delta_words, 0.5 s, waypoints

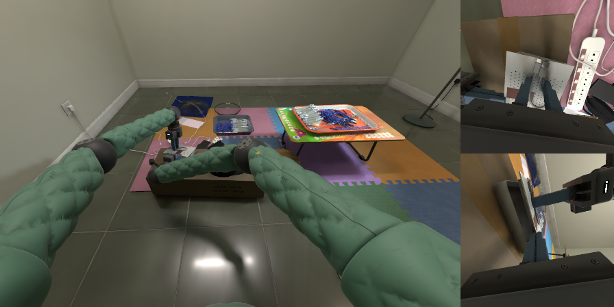R -290 689 761, 24 25 94, 6 -97 24, 1. L -330 692 844, -5 98 -21, 25 21 95, 26. Camera 903, 0 66 75, 100 0 0

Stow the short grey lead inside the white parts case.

R away 1 tipaway 0 close 1 L down 1 tipaway 0 close 3
